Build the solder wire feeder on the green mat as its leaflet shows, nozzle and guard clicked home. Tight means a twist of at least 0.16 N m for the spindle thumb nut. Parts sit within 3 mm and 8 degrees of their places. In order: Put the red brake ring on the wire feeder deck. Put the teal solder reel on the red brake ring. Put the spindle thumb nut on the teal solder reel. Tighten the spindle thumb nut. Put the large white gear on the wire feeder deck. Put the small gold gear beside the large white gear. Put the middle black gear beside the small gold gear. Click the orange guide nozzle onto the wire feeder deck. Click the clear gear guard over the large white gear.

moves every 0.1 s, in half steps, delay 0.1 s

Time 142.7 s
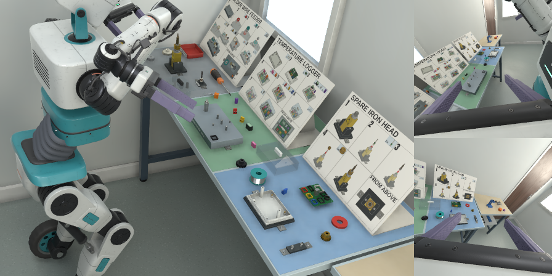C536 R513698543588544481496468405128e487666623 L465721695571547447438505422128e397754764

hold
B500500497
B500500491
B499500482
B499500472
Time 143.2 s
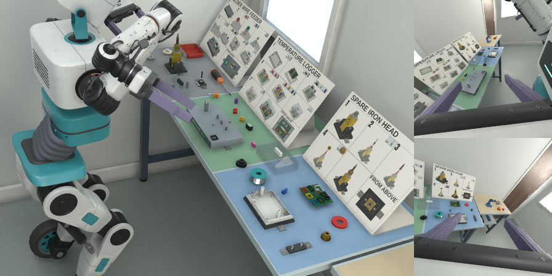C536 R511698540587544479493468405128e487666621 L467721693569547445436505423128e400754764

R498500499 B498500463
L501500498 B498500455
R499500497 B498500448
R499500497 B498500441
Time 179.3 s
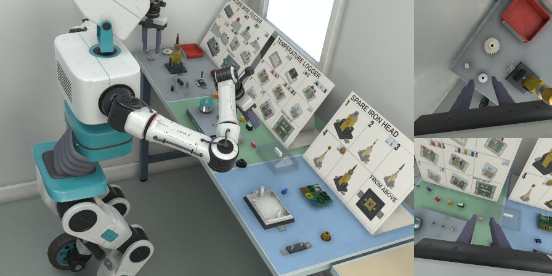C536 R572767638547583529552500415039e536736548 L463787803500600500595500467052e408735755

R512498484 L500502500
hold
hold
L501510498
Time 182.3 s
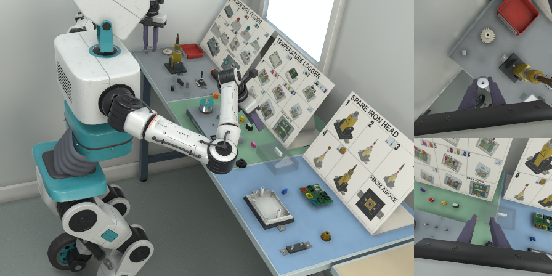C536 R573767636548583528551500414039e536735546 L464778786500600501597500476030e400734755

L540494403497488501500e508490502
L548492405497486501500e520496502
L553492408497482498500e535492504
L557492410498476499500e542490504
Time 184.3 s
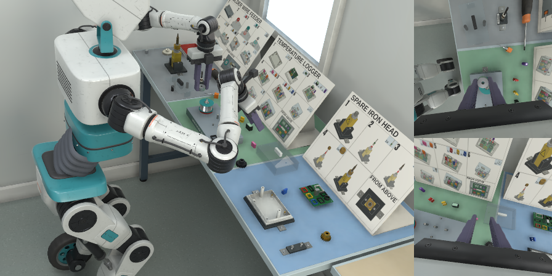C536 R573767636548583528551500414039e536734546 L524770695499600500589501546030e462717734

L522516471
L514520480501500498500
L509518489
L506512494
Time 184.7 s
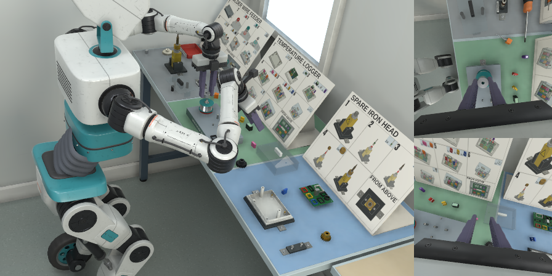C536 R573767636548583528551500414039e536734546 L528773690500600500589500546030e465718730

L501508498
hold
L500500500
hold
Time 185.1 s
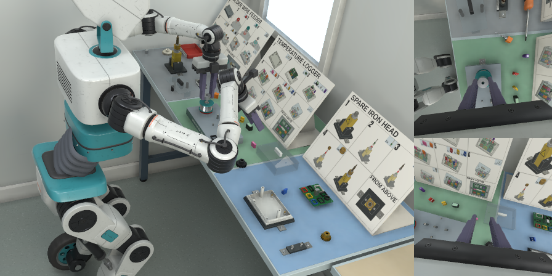C536 R573767636548583528551500414039e536734546 L528775690500600500589500546030e466719730

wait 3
L503502499
hold
L503506499
L501508498
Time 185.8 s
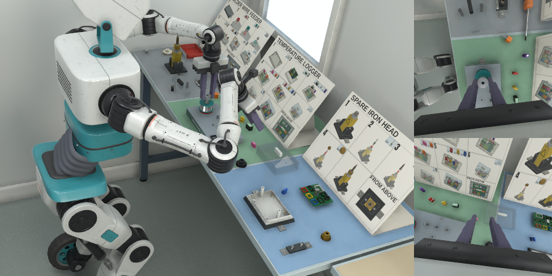C536 R573767636548583528551500414039e536734546 L529775690500600500589500546030e466719730

L500510500
L500510500
L500508500
L500506500
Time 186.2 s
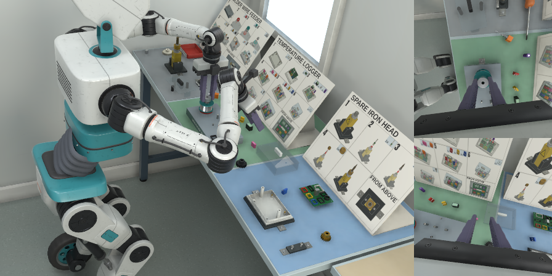C536 R573767636548583528551500414039e536734546 L529777690500600500589500546030e466720730

L500504500
hold
hold
L500504500500550500500
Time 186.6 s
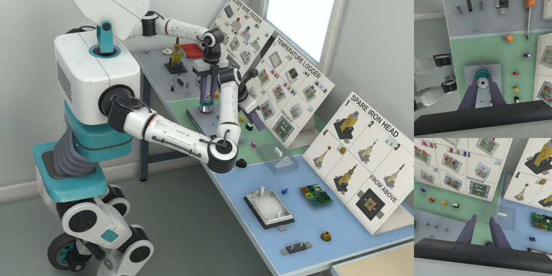C536 R573767636548583528551500414039e536734546 L529777690500600500589500546030e466720730

L500504500500600500500
L500502500500616500500
L500502500500618500500
L500502500500620500500
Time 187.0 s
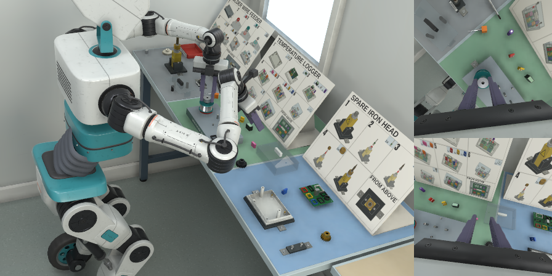C536 R573767636548583528551500414039e536734546 L529777690500600500594500467030e466720730

L500502500500618500500
L500502500500618500500
L500502500500618500500
L500502500500618500500
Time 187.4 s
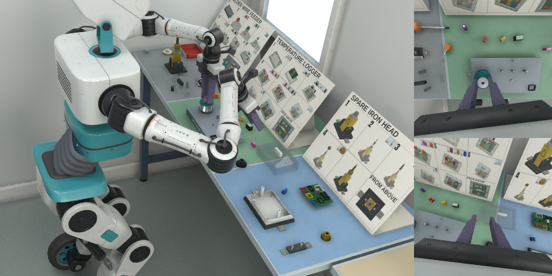C536 R573767636548583528551500414039e536734546 L529777690500600500533500405030e466720730

L500502500500618500500
L500502500500618500500
L500502500500618500500
L500502500500618500500
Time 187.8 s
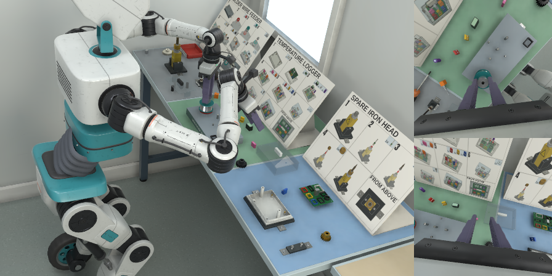C536 R573767636548583528551500414039e536734546 L529777690500600500446500416030e466720730

L500502500500618500500
L501502498500618500500
L501502498500618500500
L501502498500618500500
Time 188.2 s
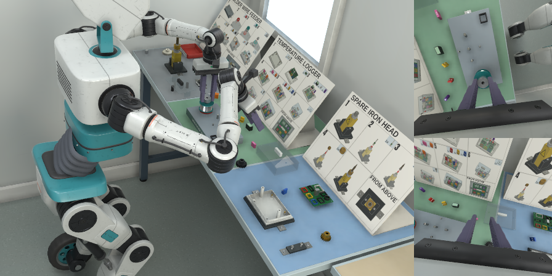C536 R573767636548583528551500414039e536734546 L529778690500600500401500490030e466720730

L500502500500618500500
L500502500500618500500
L500502500500618500500
L501502498501618498500
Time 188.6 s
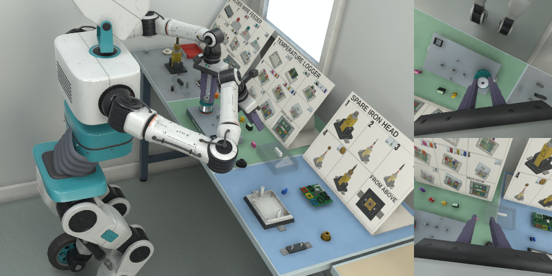C536 R573767636548583528551500414039e536734546 L529778690500600500430500571030e466720730

L499502497500618500500
L498502499500618500500
L498502499500608500510
L500502500500568500509
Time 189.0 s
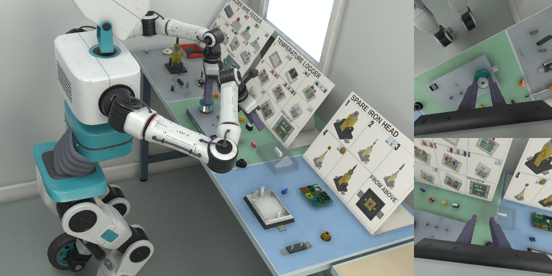C536 R573767636548583528551500414039e536734546 L529778690500600500509500600030e466720730

hold
hold
hold
L500498500
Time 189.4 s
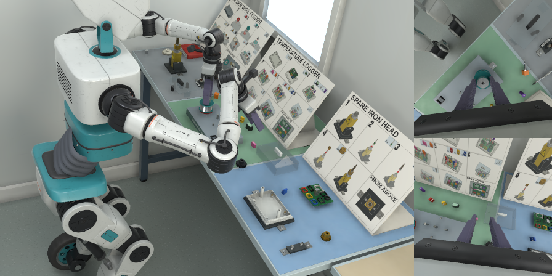C536 R573767636548583528551500414039e536734546 L529778690500600500520500598039e466720730

L500498500500492500500
L500500500500450500500
L500500500500406500500
L500500500500386500500
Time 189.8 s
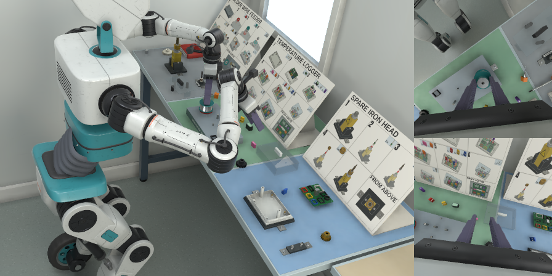C536 R573767636548583528551500414039e536734546 L529778690500600500483500599039e466720730

L500500500500382500500
L500500500500382500500
L500500500500384500500
L500500500500384500500
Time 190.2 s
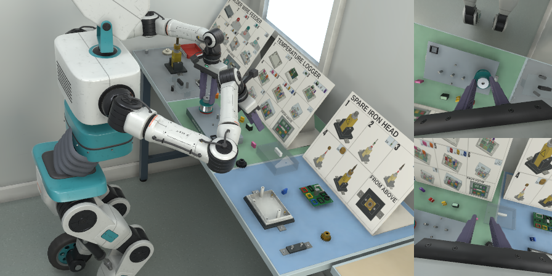C536 R573767636548583528551500414039e536734546 L529778690500600500412500548039e466720730

L500500500500382500500
L500500500500382500500
L500500500498382499500
L500500500499382497500
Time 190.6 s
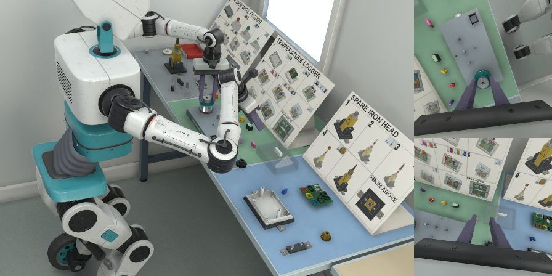C536 R573767636548583528551500414039e536734546 L529778690500600500408500461039e466721730

L500500500500382500500
L500500500500382500500
L501500498500382500500
L500500500500382500500
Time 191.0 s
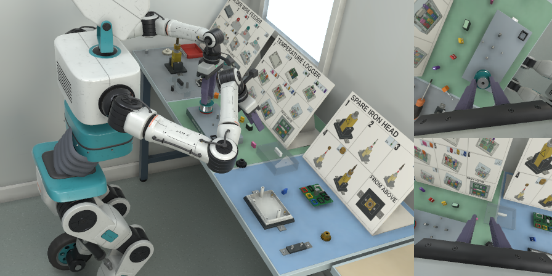C536 R573767636548583528551500414039e536734546 L529778690500600500473500404039e466721730

L500500500500384500500
L500500500500384500500
L500500500500382500500
L500500500500382500500
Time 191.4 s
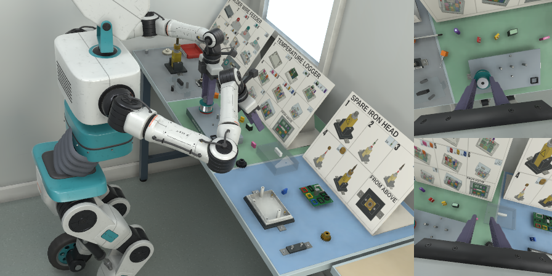C536 R573767636548583528551500414039e536734546 L529778690500600500558500419039e466721730

L500500500500382500500
L500500500500382500500
L500500500500382500500
L500500500500382500500
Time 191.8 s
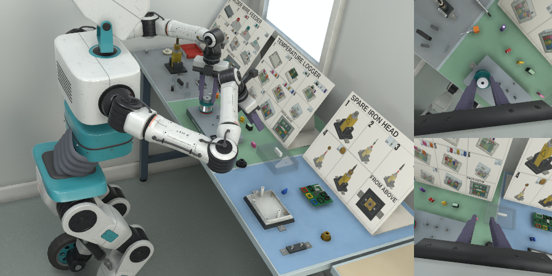C536 R573767636548583528551500414039e536734546 L529778690500600500600500495039e466721730

L500500500500392500461
L499500502500434500500e499494502
Re499506502 L499500502500476500500
hold
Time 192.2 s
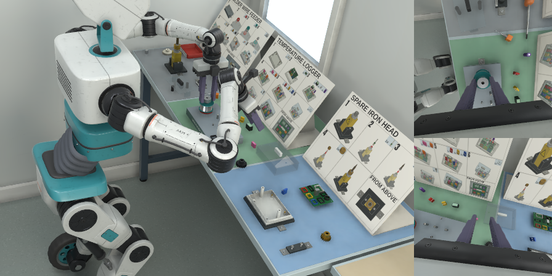C536 R573767636548583529551500414039e536734546 L529778690500600500589500546039e466721730

hold
L501500498
hold
hold
L501500498500550500500
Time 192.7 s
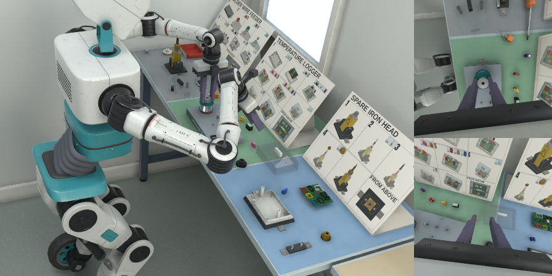C536 R573767636548583528551500414039e536735546 L529778690500600500589500546030e466721730

L501500498500600500500
L501500498500618500500
L501500498500620500500
L501500498500620500500
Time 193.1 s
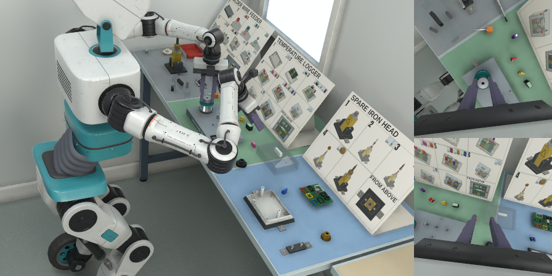C536 R573767636548583528551500414039e536735546 L529778690500600500598500478030e466721730

L501500498500618500500
L501500498500618500500
L501500498500618500500
L500500500500618500500
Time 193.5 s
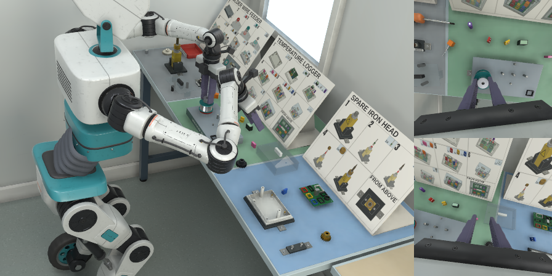C536 R573767636548583528551500414039e536735546 L529778690500600500543500410030e466721730

L500500500501618498500
L500500500501618498500
L500500500502618501500
L500500500502618501500
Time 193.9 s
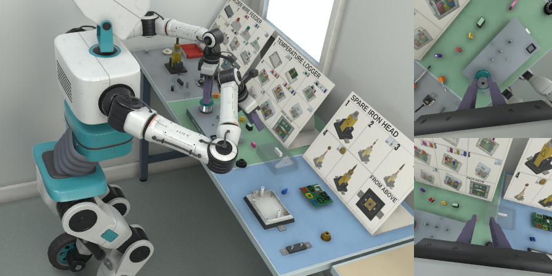C536 R573767636548583528551500414039e536735546 L529778690500600500456500410030e466721730

L500500500500618500500
L500500500500618500500
L500500500500618500500
L500500500500618500500
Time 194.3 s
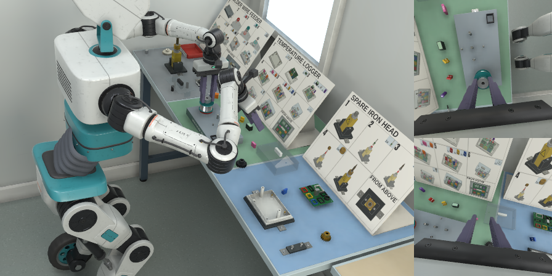C536 R573767636548583528551500414039e536735546 L529778690500600500402500479030e466720730

L500500500500616500500
L500500500500616500500
L500500500500618500500
L500500500500618500500
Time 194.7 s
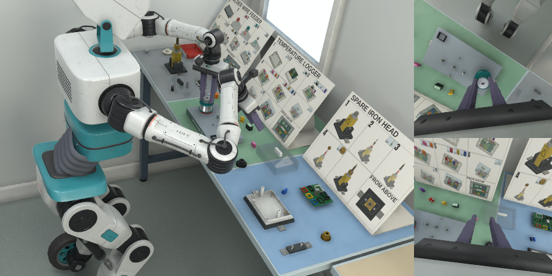C536 R573767636548583528551500414039e536735546 L529778690500600500422500563030e466720730

L500500500500618500500
L501500498500618500500
L501500498500610500510
L501500498500568500509
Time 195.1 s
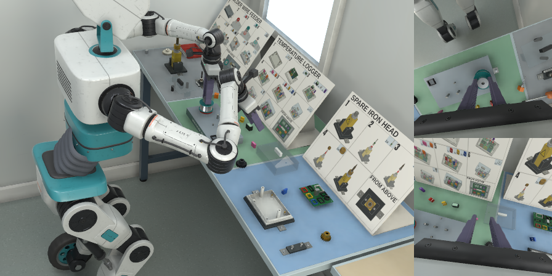C536 R573767636548583528551500414039e536735546 L529778690500600500500500600030e466720730

L501500498500524500500
L500500500
L499500502500490500500
L499500502500450500500
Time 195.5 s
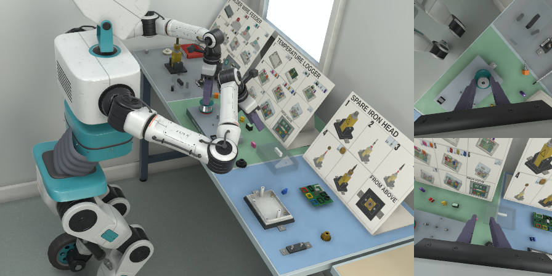C536 R573767636548583528551500414039e536735546 L529778690500600500519500598039e466720730

L500500500500406500500
L500500500500386500500
L500500500500382500500
L500500500500382500500
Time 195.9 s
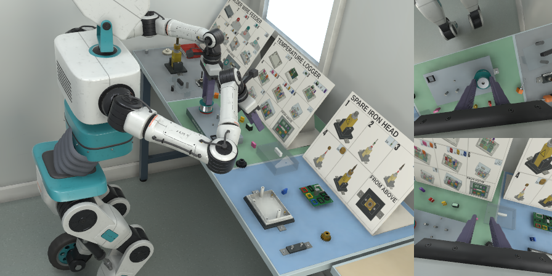C536 R573767636548583528551500414039e536735546 L529778690500600500452500588039e466720730

L500500500500382500500
L500500500500382500500
L500500500499382497500
L500500500499382497500
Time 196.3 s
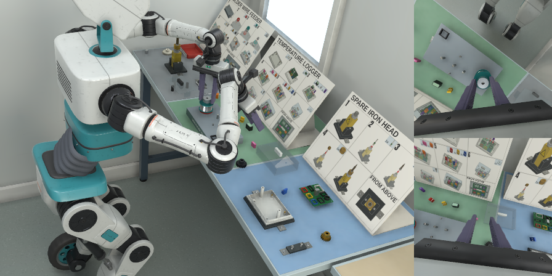C536 R573767636548583528551500414039e536735546 L529778690500600500401500516039e466721730

L500500500500382500500
L500500500499384502500
L501500498500384500500
L500500500500382500500
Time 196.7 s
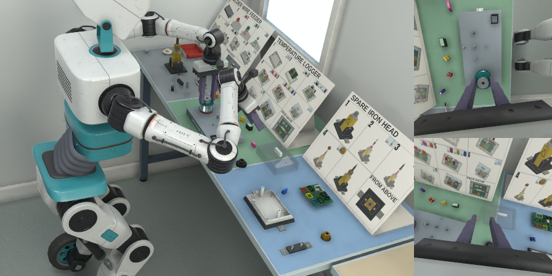C536 R573767636548583528551500414039e536735546 L529778690500600500426500433039e466721730

L500500500500382500500
L500500500500382500500
L500500500501382498500
L500500500501382498500
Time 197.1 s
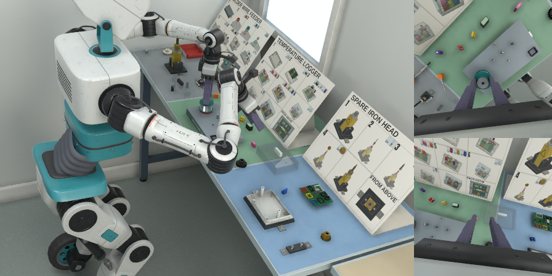C536 R573767636548583528551500414039e536735546 L529778690499600500506500400039e466721730

L500500500500382500500
L500500500500382500500
L500500500500384500500
L500500500500384500500e496494502
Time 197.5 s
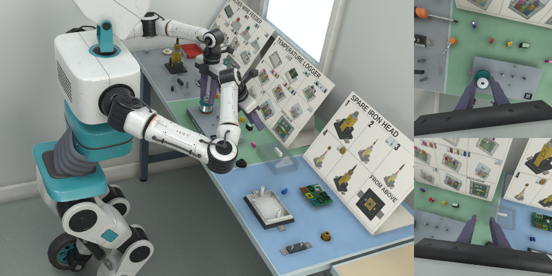C536 R573767636548583528551500414039e536735546 L529778690500600500582500443039e466721730

L500500500500382500500
L500500500500382500500
L500500500500390500461
L500500500500432500500
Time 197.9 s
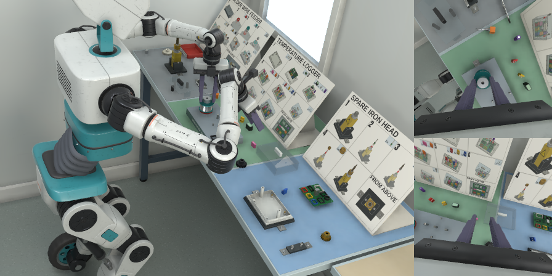C536 R573767636548583528551500414039e536735546 L529778690500600500596500528039e466721730

hold
L500500500500498500500
hold
hold
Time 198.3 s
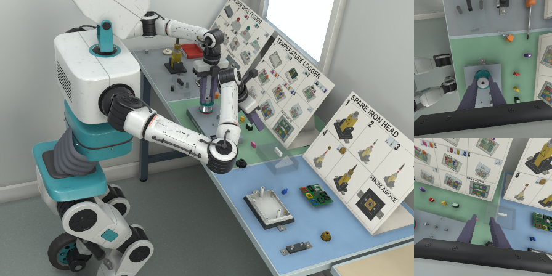C536 R573767636548583528551500414039e536735546 L529778690500600500589500546031e466721730

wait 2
L500500500500550500500
L500500500500600500500
L500500500500616500500
L500500500500616500500
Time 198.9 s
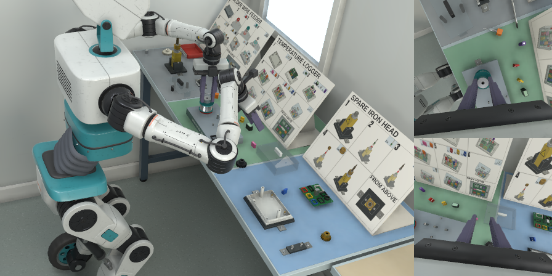C536 R573767636548583528551500414039e536735546 L529778690500600500600500499031e466721730

L500500500500618500500
L500500500500618500500
L502500501500618500500
L502500501500618500500
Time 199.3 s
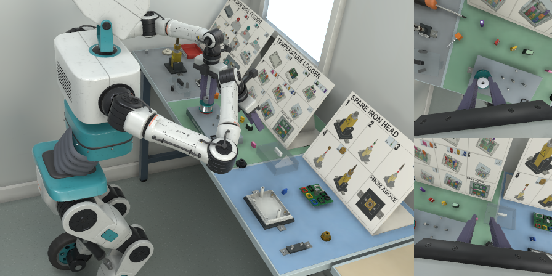C536 R573767636548583528551500414039e536735546 L529778690500600500562500422031e466720730

L502500501500618500500
L503500499500618500500
L503500499500616500500
L501500498500616500500
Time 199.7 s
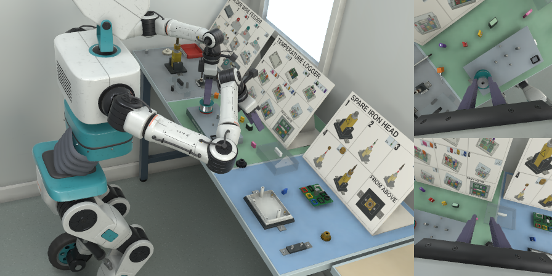C536 R573767636548583528551500414039e536735546 L529778690500600500477500403031e466720730

L501500498500618500500
L501500498500618500500
L501500498500618500500
L501500498500618500500
